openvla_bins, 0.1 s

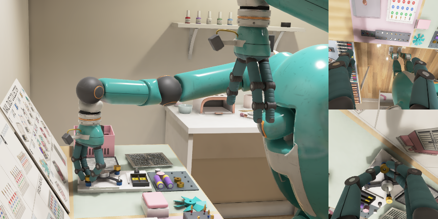R -203 179 1231, -4 97 22, -77 -17 62, 10, tips 0 -14 145, 12 14 146, -12 13 146. L 154 -7 851, -4 98 21, -25 -22 94, 126, tips 0 75 145, 12 -74 147, -12 -74 147. Base. Camera 481, 4 -98 -21

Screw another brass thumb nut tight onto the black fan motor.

128 128 128 125 167 137 0 128 128 128 128 127 128 128 127 127 128 128 128 128 128 128 255 128 128 128 128 128 128 128 128 128 128 128 128
